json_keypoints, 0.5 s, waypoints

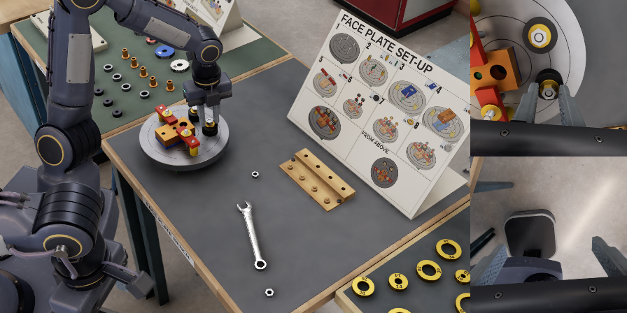R 399 -199 310, 0 0 -100, 0 -100 0, 110. L 277 477 98, 0 0 -100, 75 66 0, 26. Base. Camera 728 -518 1046, -25 66 -70, 94 35 -1
{"right": {"points": [398.9, -198.6, 430.1, 398.7, -133.6, 310.1, 398.5, -263.6, 310.1]}, "left": {"points": [277.2, 476.8, 218.0, 294.4, 492.1, 98.1, 260.3, 461.9, 98.0]}, "base": [0.0, 0.0, 0.000]}

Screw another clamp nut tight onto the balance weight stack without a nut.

{"right": {"points": [398.7, -198.6, 430.1, 398.7, -133.6, 310.1, 398.5, -263.6, 310.1]}, "left": {"points": [276.7, 477.1, 217.9, 278.1, 487.3, 97.9, 276.1, 467.3, 97.8]}}
